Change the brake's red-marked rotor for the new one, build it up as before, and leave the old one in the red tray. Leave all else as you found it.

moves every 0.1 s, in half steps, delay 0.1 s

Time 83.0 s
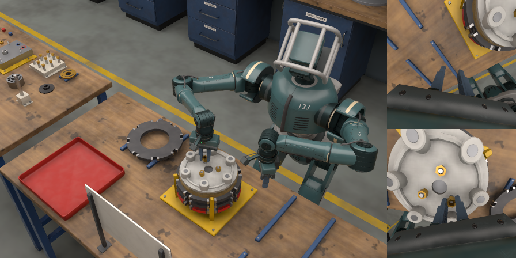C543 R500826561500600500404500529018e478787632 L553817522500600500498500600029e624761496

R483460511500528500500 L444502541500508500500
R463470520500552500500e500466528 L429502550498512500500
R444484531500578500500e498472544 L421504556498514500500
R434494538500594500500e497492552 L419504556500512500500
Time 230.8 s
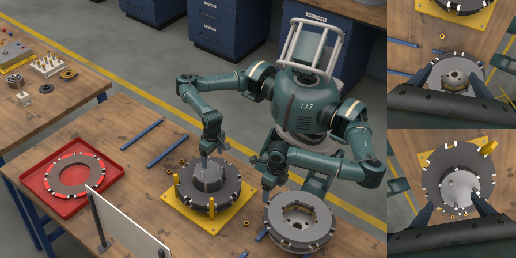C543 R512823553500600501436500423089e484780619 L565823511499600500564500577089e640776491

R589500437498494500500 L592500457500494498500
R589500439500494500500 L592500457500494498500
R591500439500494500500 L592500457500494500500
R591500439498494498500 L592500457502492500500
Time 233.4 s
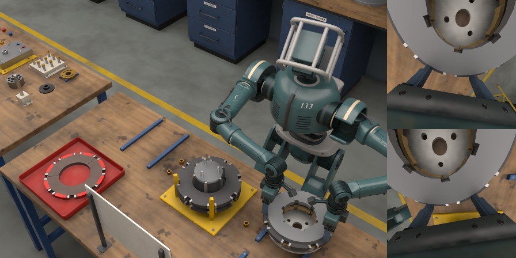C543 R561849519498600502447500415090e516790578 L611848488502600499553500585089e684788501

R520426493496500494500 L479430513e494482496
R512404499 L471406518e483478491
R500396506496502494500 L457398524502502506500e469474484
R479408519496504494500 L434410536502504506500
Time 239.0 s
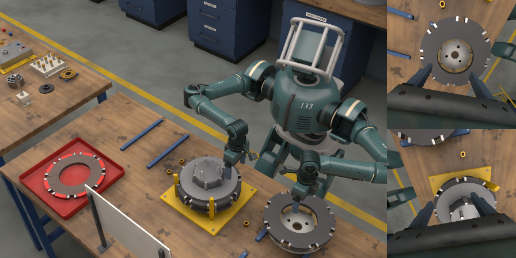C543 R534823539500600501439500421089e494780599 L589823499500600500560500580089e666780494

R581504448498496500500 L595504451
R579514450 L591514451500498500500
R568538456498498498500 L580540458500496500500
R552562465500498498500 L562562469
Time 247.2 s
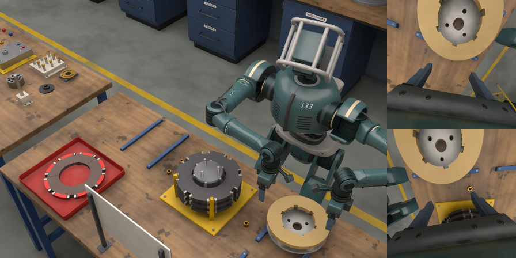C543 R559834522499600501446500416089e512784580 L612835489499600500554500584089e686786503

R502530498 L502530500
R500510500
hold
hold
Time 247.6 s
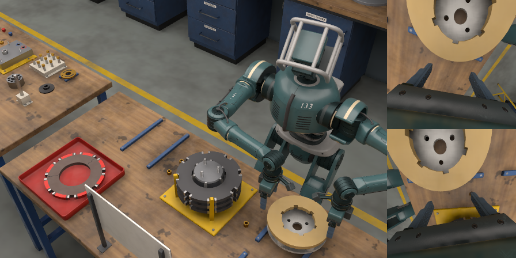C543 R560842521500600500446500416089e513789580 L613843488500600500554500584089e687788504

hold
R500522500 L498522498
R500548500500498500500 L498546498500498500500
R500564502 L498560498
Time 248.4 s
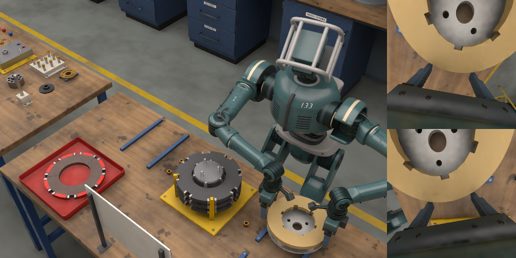C543 R562857520500600500446500416089e515795578 L611856488501600500553500585089e684789501

R518490491 L483490511
R519466489 L483468511
R522438491 L481438513
R518410495 L479412515502500506500
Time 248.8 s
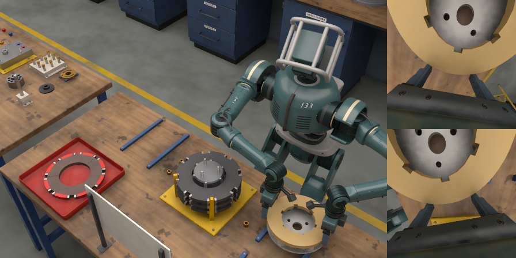C543 R561851519498600502447500415090e516792578 L611850488503600499553499585089e683788501

R514396497 L471398518
R500392506 L457394524e475470487
R487400515496502494500 L442400533502502508500
R469416526496504492500 L424416542502504508500
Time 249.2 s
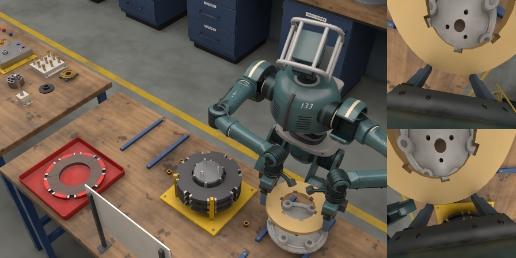C543 R558833521497600502447500415090e514785579 L607833490503600499553499585090e681785500

R456432534496506492500 L409436549502504508500
R444454541 L399458556502504506500
R440472545496506492500 L393474558502506508500
R438484547496506492500e446480569 L391484560502506508500e401470481
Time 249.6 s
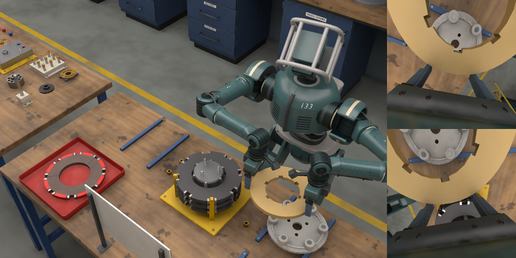C543 R543822531497600502444500417090e503779589 L591822499504600499556499583090e666778494

R436488548496506492500e450476573 L389490562502504508500
R436488546496506494500e454494573 L389492562503504510500
R434492546496506494500 L389494562503504510500
R434492546496506494500 L391492562502504508500
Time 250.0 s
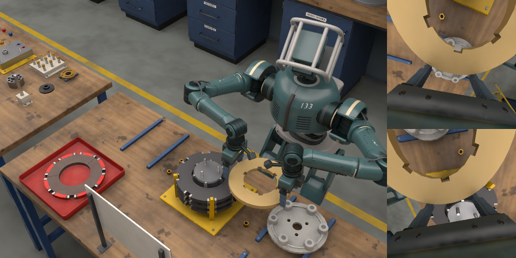C543 R524821543497600501441499420090e490776606 L571821509504600499560499580090e645773491

R434492546496506494500 L391492562502504508500
R434492546498506494500 L391492562503504510500
R434492546498506494500 L391492564503504510500
R432492546496506494500 L391490564503504510500
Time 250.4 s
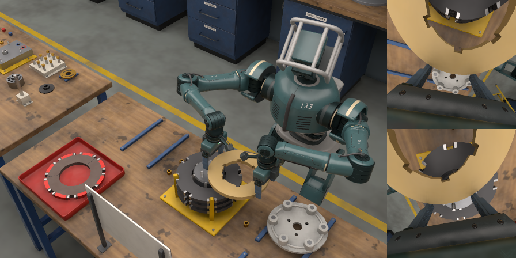C543 R505821555497600502437500422090e483778623 L551822519504600499563498578090e623771494

R432492544496506494500 L391490564503504510500
R436494542496506494500 L395492562503504510500
R442498537 L403498559503504510500
R461518526498504494500 L423518548
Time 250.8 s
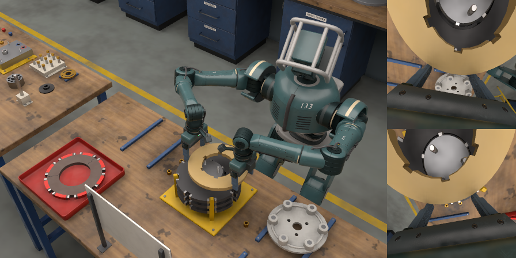C543 R485822568498600501434499425090e480781641 L530822531504600499566499575090e599771506

R481540513 L446538537502502508500
R500544500 L467542526
R514538491 L481536519
R517532489 L487530517
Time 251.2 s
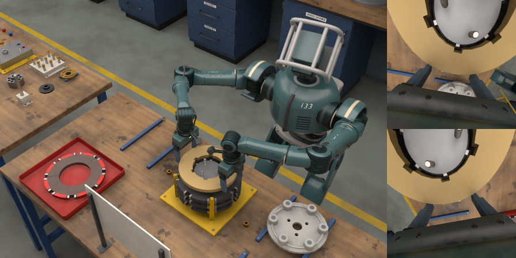C543 R480830571498600502433500426090e480784645 L524831533504600498567499574090e593775509

R517524487 L487522517
R517512489 L487508517
L487496517
hold
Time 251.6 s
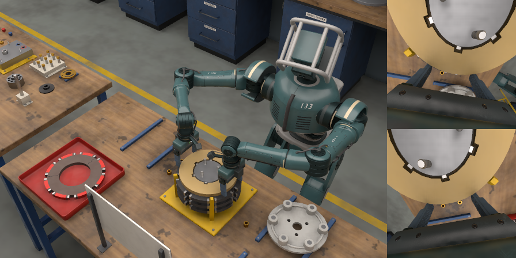C543 R481836572498600502433500426090e479787646 L524836534503600498567499574090e593778508

hold
R517504487 L487502517
R517514489 L489512515
R512512493 L493510510
R504504498 L498506504
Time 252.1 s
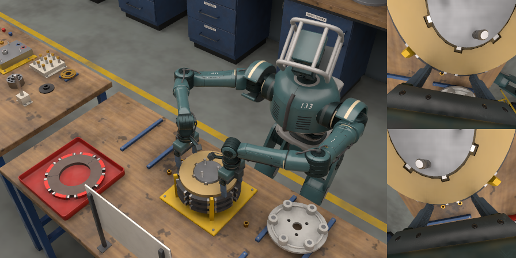C543 R481838572498600502433500426090e479788646 L524838534503600498567499574090e593779508

R496496506 L508500498
R489484513 L514488491
R490454509e501480512 L511454489
R504430498498500500469e502466494 L512430493500498502469
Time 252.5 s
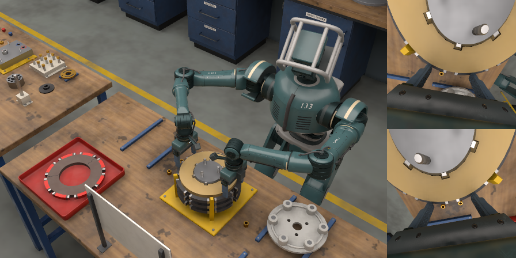C543 R479836573500600500433500425089e480786648 L526836533500600500567500574089e596777506

R527434479500496500500 L529434488500494500500
R550452461500492500500 L553452481502492500500
R567472444500488500500 L573470472502490500500
R579490438500488500500 L584492469500488498500
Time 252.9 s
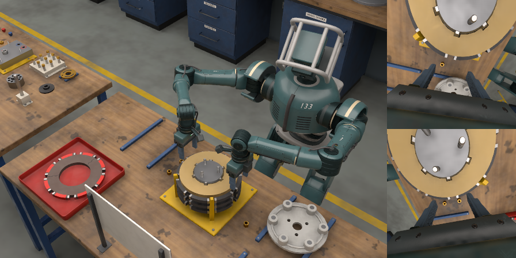C543 R485824569500600500436500423067e480782643 L532824530500600500564500577070e603772503

R583498433500488500500 L584500467500486498500
R583502433500486500500 L584500467500486500500e586494469
R585500433500486498500 L586500467500488500500e589486477
R585500435500488498500 L584500467502488498500e591474487
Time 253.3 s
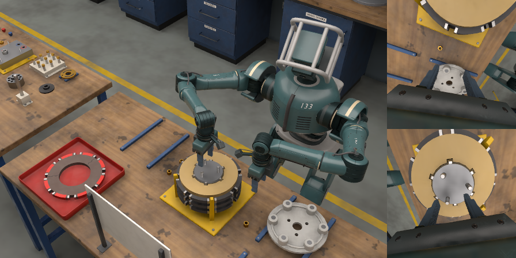C543 R505823553500600500445500417058e483780621 L553823522499600500555501583058e626770494

R583500435500488500500 L582500467502488498500e592470495
R585500435498486500500 L582498467500486500500e592480499
R587500435498486500500 L584500467500486500500e592496501
R585500437500488500500 L582500467500488500500e590510503
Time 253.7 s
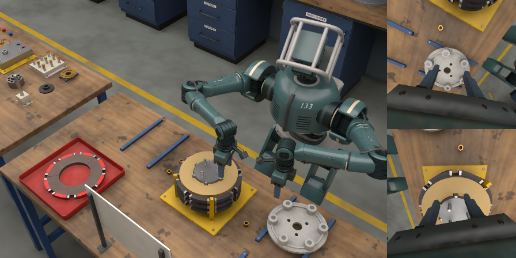C543 R524823539500600500453500412058e492778603 L572823515499600500547500589058e647766493

R585500437500488500500 L582500465500488498500
R587500437498488500500 L582500465500488498500
R587502437498486500500 L580502468500488498500
R585508437500486500500 L580510468500486498500
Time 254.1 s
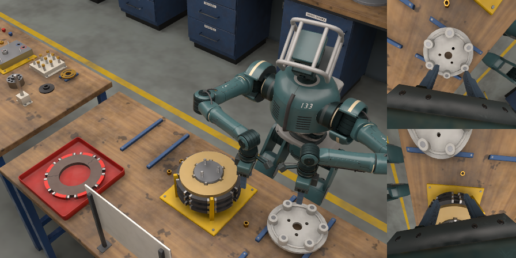C543 R540823527500600500461500408058e502777590 L588823508500600500539500592058e662770495

R581528442500488500500 L576528468500488500500
R575550448498490500500 L568548470500490500500
R558572459498492500500 L551572477500492498500
R539586472498494500500 L535588484500494498500
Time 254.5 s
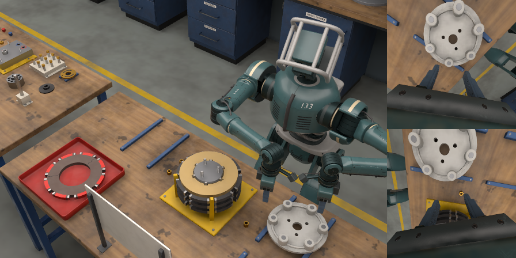C543 R560831513500600500470500404058e521782575 L606831500499600500530500595058e682781501

R519580487 L520578491
R506560496 L508558498
R500530500 L502530500
R500508500
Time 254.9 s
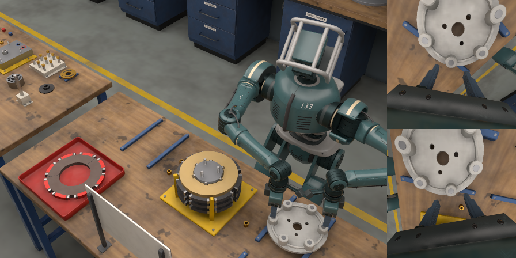C543 R564845510500600500472500404058e524788573 L609846499500600500528500596058e684785502

hold
R500500500
R500500500
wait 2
R502516500500498500500 L498514500500498500500
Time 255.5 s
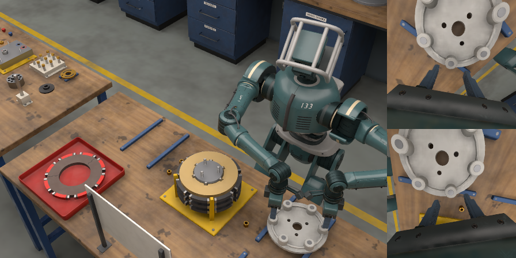C543 R564846510500600500472500404058e524789573 L609847499500600500528500596058e684785502

R502532502 L498532498500496500500
R504550502500498498500 L498548498
R502558500500498500500 L500556498500498500500e490502495
R502550500500498500500 L500550500
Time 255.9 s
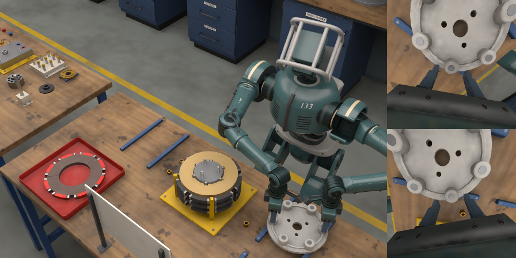C543 R565856510500600500474500404058e524794573 L609856498500600500526500597058e682786501

R500534500 L500534500
R500518500 L500518500
R500506500
hold
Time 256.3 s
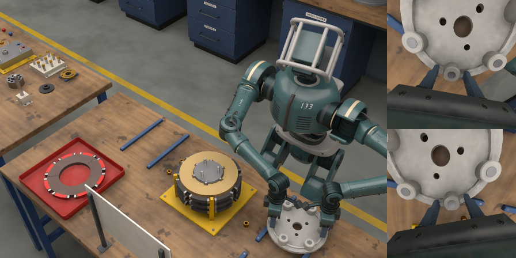C543 R565861510500600500474500403058e525797573 L609861498500600500526500597058e681787500

R500500500500500500460 L502500502500500500460
R500500500500500500460 L500500502500500500460
R500500500500500500460 L500500500500500500460
R500500500500500500460 L500500500500500500460
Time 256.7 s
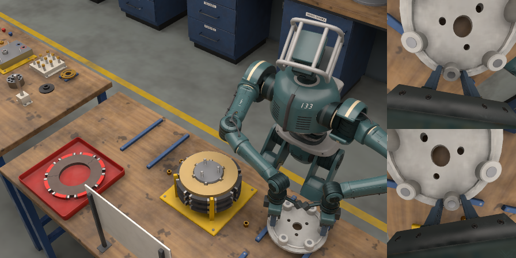C543 R565861510500600500474500403039e525797573 L609861498500600500526500597039e681787500

R500500502500500500490 L500500500500500500461
R500500502500500500490
R500496502500500500490 L500496500
R500482500 L500480500
R500458500 L500458500
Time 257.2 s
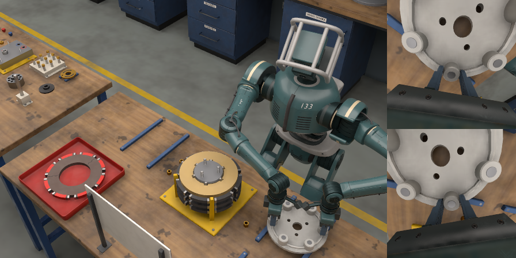C543 R565861510501600500474500403039e524796573 L609860498500600500526500597039e682787500

R498424500 L498426500
R498396502 L498398500
R496386502500500500500 L496388502
R494390504 L492390502
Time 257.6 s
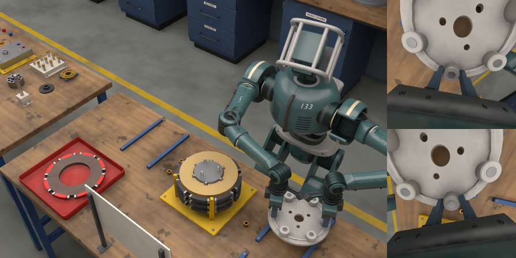C543 R565845510500600500474500403039e524790573 L609845498500600500526500597039e683785501

R483396513500502500500 L480396507500502500500
R471402524500506500500 L467402514500504502500e469458488
R454414535498508500500 L447414523498506502500e449450481
R440430545498510500500 L434430530498510500500e431448478
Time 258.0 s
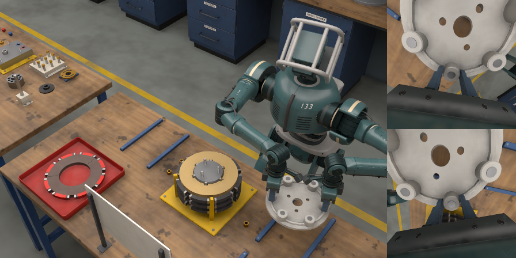C543 R558822515499600500471500404039e518776578 L602822501500600501529499596039e677775499

R429452552500512498500 L420452534498512500500e419452478
R423468556502512498500 L414468537498512500500e413458481
R421482558502514498500 L412482539498514502500e409460487
R421490560502514500500 L412490541498514502500e410460495
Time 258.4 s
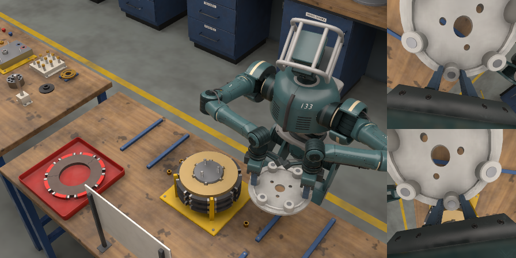C543 R541815526500600499462499408039e503773590 L584815509501600501538499592039e657766495

R421494562502514500500 L410494541498514502500e406462503
R421494560502514498500 L410494539498514502500e404470507
R421494560502514498500 L410492539498514502500e404478511
R423496560502514500500 L412492539498514502500e407484515
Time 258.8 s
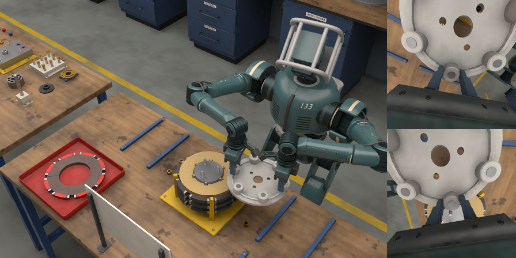C543 R523815539500600499452499412039e491775606 L564815518501600501548499588039e636760496

R423496560502514500500 L412494539496514502500e407490521
R423496560502514498500 L410492541498514502500e409494527
R421494560502514498500 L410492541498514502500e410496533
R423494558502514500500 L410492541498514502500e414498539
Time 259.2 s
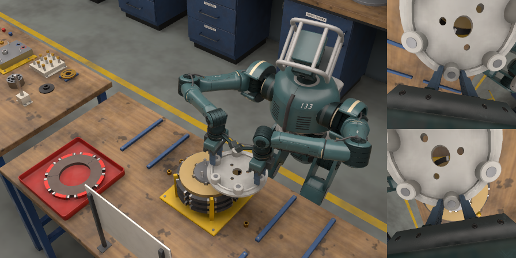C543 R506815552500600499443500418039e483776623 L544816527501600501557498582039e614759502

R423494558502514500500 L412492539498514502500e416502545
R425494558502514500500 L414492539498514502500e419506548
R435494552502512500500 L424494534496512504500e430508546
R448500541502510500500 L439500527496510502500e446508541
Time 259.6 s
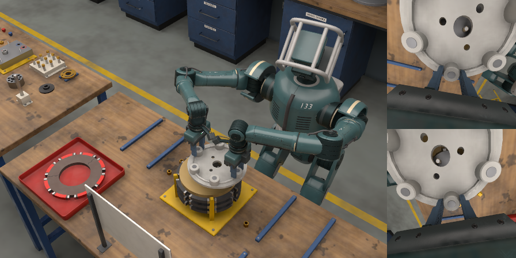C543 R491815563500600500436500423039e481778634 L527816535501600501564498577039e600760509

R469514524 L465512514498506502500e467510524
R489524511 L488524505e488512505
R500526504500502500500 L500526498498502502500e498512496
R502522502 L504520498e500508496
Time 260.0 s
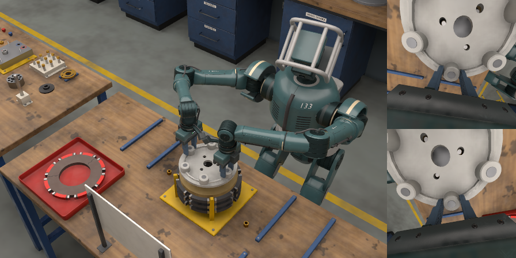C543 R485821567500600499434499425039e480781642 L520822538501600501566499575039e591764515

R500510502 L502510498e502506496
Le502500498
R502492500502500500500 L504492498
hold
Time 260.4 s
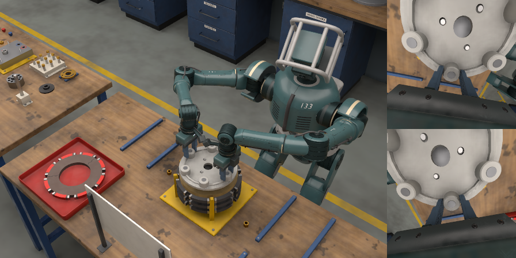C543 R485824567500600499434499425039e480782642 L520824538500600501566499575039e591765514

hold
R500502502 L502502500
R502512504 L502514500
R502516504 L502518500
R502518502502500500519 L504518498498500500519
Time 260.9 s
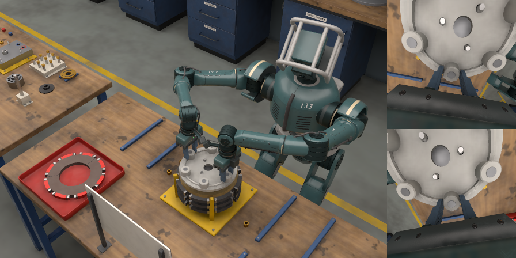C543 R485826567500600499434499425039e480783642 L520826538500600501566499575039e591766514

R500510502 L504508498
hold
L500504500
R502498500 L500500500
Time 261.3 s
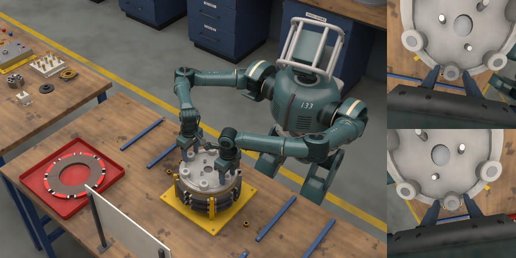C543 R485828568500600500433500425058e480784642 L520828538500600500566500575058e591767513

R502480500 L500480502
R498460500 L502460500
R488454507 L509454489500502500500
R475458515500498500486 L519458475500504500487
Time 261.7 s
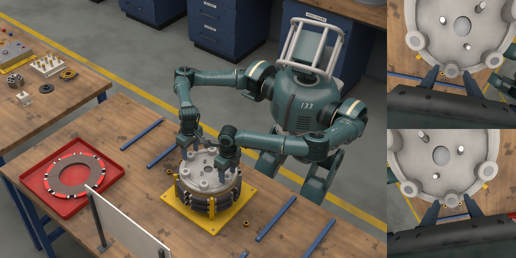C543 R485823568500600500434500425058e480782642 L520823537500600500567500575058e592764514

R454476531500494500500 L532474454500506500500
R436492542500492500500 L545492437500508500500
R425502548500492500500 L554504427500510500500
R421512550500492500500 L556512425500510500500
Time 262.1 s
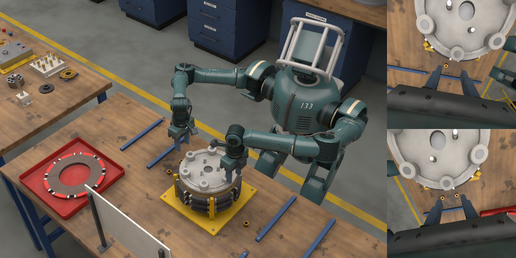C543 R473819575500600500437500422044e480782649 L528819526500600500570500571045e603763506

R432538544500494500500 L549538437500510498500
R452568531500496500500 L536568454500508498500
R475588515 L519588475
R492594506 L506596492
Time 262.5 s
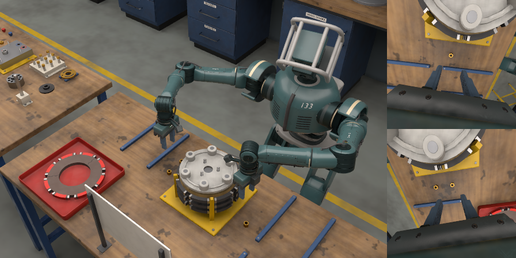C543 R460829583501600500440500420044e480787655 L537829514500600500575500566045e611770499

R500596502 L500596500
R500592500500498502500 L500592500
R500574500e500516498 L500574500
R502550500500500500500 L500550500
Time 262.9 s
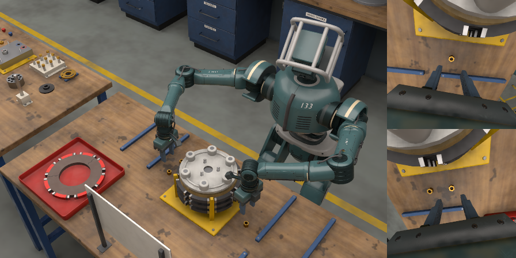C543 R460850583500600500441500419044e480793656 L538850513500600500575500566045e609779498

R500524500 L500524500
hold
L500500500
hold
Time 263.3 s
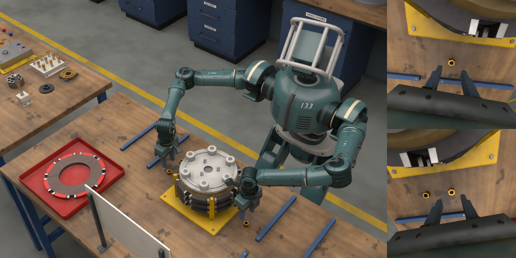C543 R460855583500600500441500420044e480793655 L538855513500600500575500567045e609781498

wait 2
R500516500 L500516500
R500538500 L500538500e492512502
R500556500 L498556500500498500500
R500564502500498500500 L498564500
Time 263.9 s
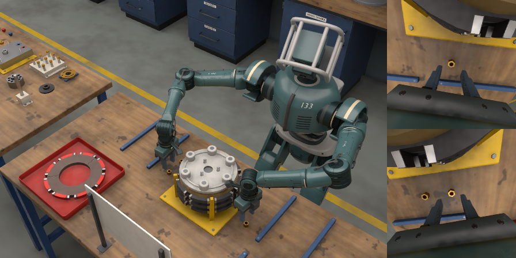C543 R460859583500600500441500420044e481795655 L538859513500600500575500567045e608782498

R500556502 L500558500500498500500
R500542500 L500542500
R500522500 L500520500
hold
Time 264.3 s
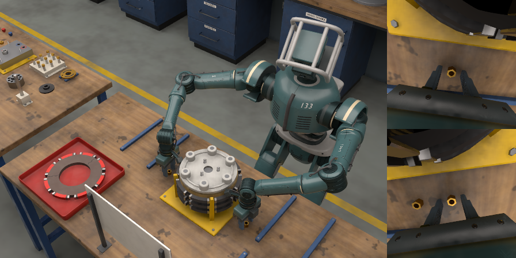C543 R460870583500600500441500419044e481799654 L537871514500600500574500568045e606789499

hold
R500498500500500500460 L500500500500500500460
R500500500500500500460 L500500500500500500460
R500500500500500500461 L500500500500500500460
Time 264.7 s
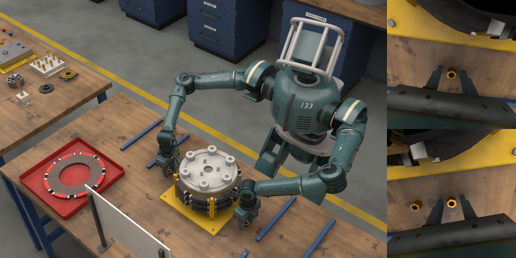C543 R460871583500600500441500419035e481799654 L537872514500600500573500568039e606789499

L500500500500500500466
hold
hold
hold
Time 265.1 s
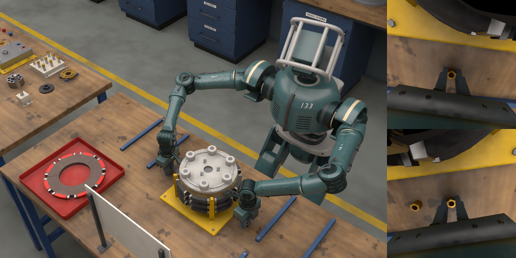C543 R460871583500600500441500419018e481799654 L537872514500600500573500568018e606789499

hold
R500476500 L500474500
R500448500 L500446500
R500420498 L500418500
R500404498500498500500 L500400500
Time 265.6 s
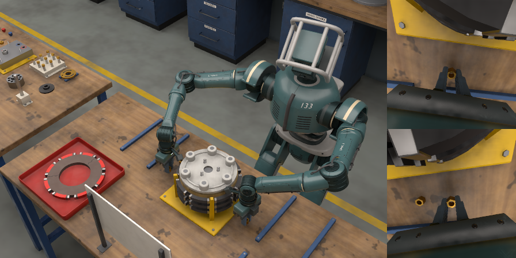C543 R460864583500600500441500419018e481797655 L537864513500600500574500568018e607786498

R500404500500486500500 L498390500500498500500
R500408500500470500500 L500388500
R500408498500442500500e500466496 L500390500e506472502
R500404498502414498500e500464492 L500392502502498500500e507444512
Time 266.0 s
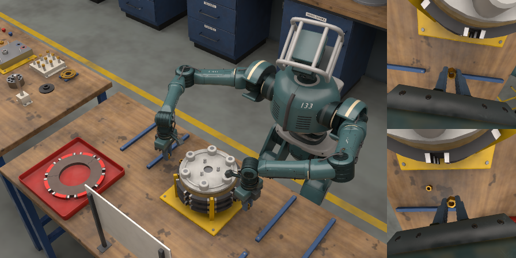C543 R460840583500600499463499407018e480789656 L537836513500600500573501568018e611774498

R500402498502402498500e499468490 L506404504e509438514
R502406498500400500500e499472486 L515414509
R508432496500404500500e499480488 L541448524
R516458491500406500500e499486488 L564474535
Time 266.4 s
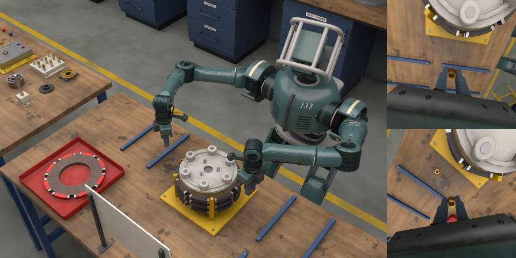C543 R460821583500600500536500407018e480783653 L542819516500600500573500569018e616763499

R525480485500402498500e499494488 L562488535
R531496482500396498500e499498490 L550494527
R533502480500394500500 L527500515
R533500480498392500500
